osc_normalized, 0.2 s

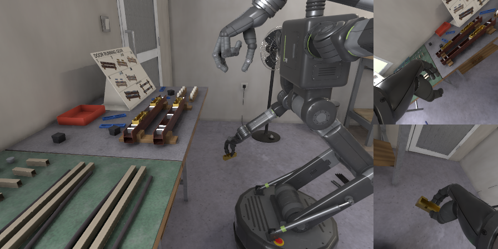R 270 -334 425, 0 0 -100, 57 -82 0, 19, tips 15 30 125, 23 63 126, 7 64 125, -10 43 56, -22 42 51. L 349 401 1105, 0 -1 -100, -98 18 -1, 33, tips 15 -23 124, 24 -71 125, 6 -71 125, -10 -40 66, -22 -39 60. Base. Camera 418 1003 1196, 9 -92 -38, -100 -8 -3

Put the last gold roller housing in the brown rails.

[0.000, 0.000, 0.000, 0.000, 0.000, 0.000, 0.92, 0.000, 0.000, 0.000, 0.000, 0.000, 0.000, 0.000, 0.000, 0.000, 0.000, 0.000, 0.000, 0.000, 0.000, 0.000, -0.001, -0.004, 0.001, 0.000, 0.000, 0.000, 0.30, 0.000, 0.000, 0.000, 0.000, 0.000, 0.000, 0.000, 0.000, 0.000, 0.000, 0.000, 0.000, 0.000, 0.000, 0.000, -0.006, 0.310, -0.022]
